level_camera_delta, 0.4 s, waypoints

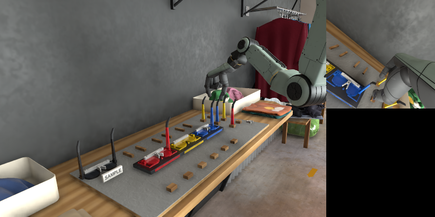R 237 248 1130, -5 99 9, -77 -10 63, 24, tips 19 26 148, 19 86 150, 8 52 89, -13 48 79. Base. Camera 436, -1 26 97, 100 5 0

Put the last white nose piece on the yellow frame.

R544490513498544500489t500507500i501492500m500500500r500500500 B500500500
